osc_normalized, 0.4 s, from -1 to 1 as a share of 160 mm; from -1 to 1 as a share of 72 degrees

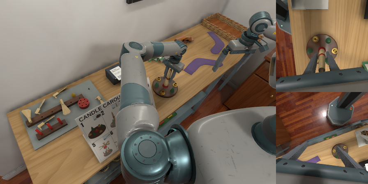R 501 -329 325, 0 0 -100, 0 100 0, 128. L 647 -96 97, 0 0 -100, 79 61 0, 38. Base. Camera -1 299 885, 57 -17 -80, -18 -98 9

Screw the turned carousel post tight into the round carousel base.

[0.000, 0.000, 0.000, 0.000, 0.000, 0.000, -1.00, 0.001, 0.000, 0.015, -0.003, 0.001, 0.547, 0.41, 0.000, 0.000, 0.000]
